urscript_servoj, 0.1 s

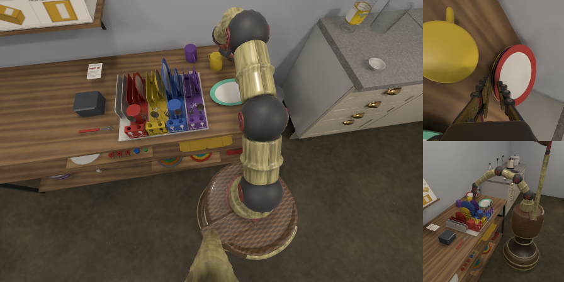R joints 18 41 23 66 -46 33 -10, 782 -350 56, 26 -49 -83, 39 -74 55, 18. Torso joints 126. Base. Camera 32 163 834, 36 -18 -92, -44 -90 0
servoj([0.3069, 0.7119, 0.4064, 1.1548, -0.7979, 0.5691, -0.1707])
rq_move(220)
set_torso([0.126])
set_base([0.000, 0.000, 0.0000])

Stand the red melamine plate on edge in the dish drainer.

servoj([0.3136, 0.7340, 0.4072, 1.1378, -0.8044, 0.5605, -0.1686])
